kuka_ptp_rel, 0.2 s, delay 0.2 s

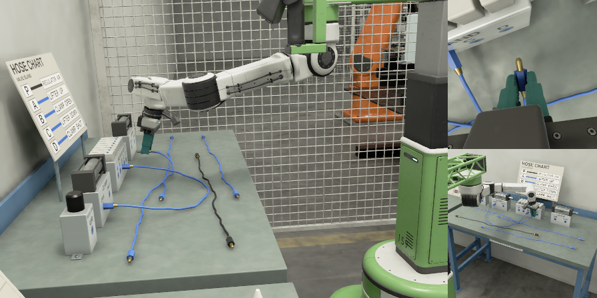R joints -21 79 89 84 -67 -79 -52, 869 -223 77, 26 -6 -96, -22 -98 0, 14. Torso joints 437. Base. Camera 778 1366 503, -11 -96 -27, -99 13 -4

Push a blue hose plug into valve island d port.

PTP_REL {A1 0.56, A2 -0.75, A3 -0.01, A4 -1.92, A5 0.63, A6 0.49, A7 -0.23}
GRIP(0.0)
